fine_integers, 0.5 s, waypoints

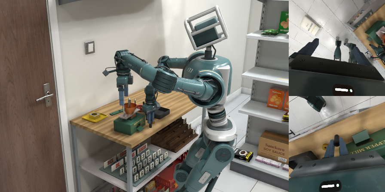R 348 -164 46, 0 0 -100, 63 78 0, 17. L 442 238 354, 0 0 -100, 0 -100 0, 110. Base. Camera 181 1635 904, 11 -93 -35, -99 -11 0
34848,-16427,4562,-10468,-29610,-13,1673,44161,23762,35392,-31409,10,-6,11000,0,0,0

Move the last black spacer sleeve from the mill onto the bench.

34839,-16441,4721,-10570,-29566,-14,6108,44188,23755,35380,-31409,10,3,11000,4,0,0
